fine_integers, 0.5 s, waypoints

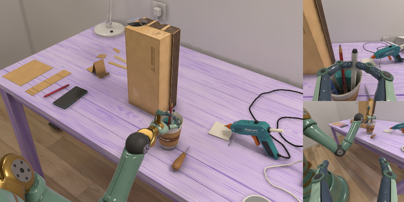R 365 -56 164, -10 94 -34, 99 10 -1, 83, tips 0 -50 96, 0 49 97. L 494 415 156, 70 71 -6, 70 -71 -10, 4, tips 0 9 84, 0 -6 85. Camera 333 -349 810, 10 79 -61, 99 -12 0
36533,-5608,16365,-13736,-15108,-9562,8320,0,-4950,9645,0,4899,9687,49446,41523,15592,-18223,-6511,-16481,427,0,884,8408,0,-633,8480

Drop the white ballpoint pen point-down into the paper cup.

36550,-5605,16357,-13745,-15111,-9559,8320,0,-4950,9645,0,4898,9687,49380,41751,12585,-18231,-6513,-16470,100,0,785,8408,0,-534,8482
